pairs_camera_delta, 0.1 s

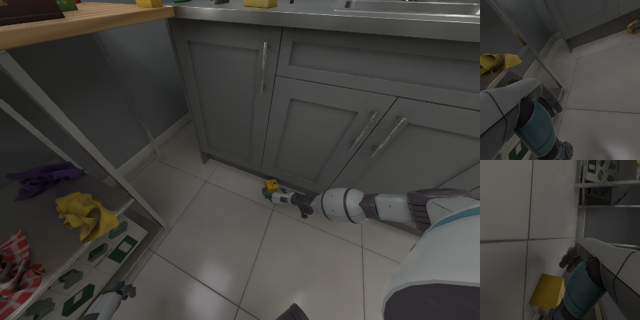R 220 200 1032, -8 -24 97, -100 6 -7, 96, tips 21 -1 153, 29 116 154, 5 116 154. L -355 472 494, -1 67 74, 20 72 -66, 66, tips 22 -15 153, 30 -101 155, 5 -101 154. Base. Head -32 48. Camera 964, 0 -67 -74

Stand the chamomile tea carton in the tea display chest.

R: position x=-1 y=-6 z=+31 rotation rx=-0.2 ry=+0.2 rz=+0.0 thumb thumb_x=+0 thumb_y=+0 thumb_z=+0 index index_x=+0 index_y=+0 index_z=+0 middle middle_x=+0 middle_y=+0 middle_z=+0 | L: position x=+0 y=+0 z=+0 rotation rx=+0.1 ry=+0.1 rz=+0.0 grip=+1 thumb thumb_x=+0 thumb_y=+0 thumb_z=+0 index index_x=+0 index_y=+0 index_z=+0 middle middle_x=+0 middle_y=+0 middle_z=+0 | base forward=+0 left=+0 turn_left=+0.0
